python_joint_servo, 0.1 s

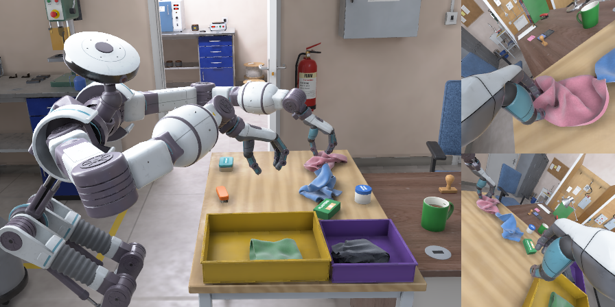R joints 143 65 -95 129 62 -64 59, 696 -185 195, 20 5 -98, 95 24 21, 42, tips 21 27 153, 30 89 155, 6 89 154. L joints 119 48 -81 79 66 -59 30, 957 316 39, 1 0 -100, -100 9 -1, 24, tips 22 -35 153, 30 -78 155, 6 -80 154. Torso joints 278. Base. Camera 621 -1490 757, -3 93 -37, 100 2 -3
right.servo_j([2.504, 1.126, -1.654, 2.256, 1.084, -1.118, 1.027])
right.gripper.move(0.042)
right.move_thumb(0.021, 0.027, 0.153)
right.move_index(0.030, 0.089, 0.155)
right.move_middle(0.006, 0.089, 0.154)
left.servo_j([2.072, 0.836, -1.414, 1.383, 1.158, -1.029, 0.532])
left.gripper.move(0.024)
left.move_thumb(0.022, -0.035, 0.153)
left.move_index(0.030, -0.078, 0.155)
left.move_middle(0.006, -0.080, 0.154)
torso.move(0.278)
base.move(0.000, 0.000, 0.000)

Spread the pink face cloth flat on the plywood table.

right.move_index(0.030, 0.089, 0.154)
left.servo_j([2.070, 0.841, -1.414, 1.394, 1.153, -1.030, 0.539])
left.gripper.move(0.016)
left.move_thumb(0.022, -0.039, 0.153)
left.move_index(0.030, -0.072, 0.155)
left.move_middle(0.006, -0.075, 0.154)
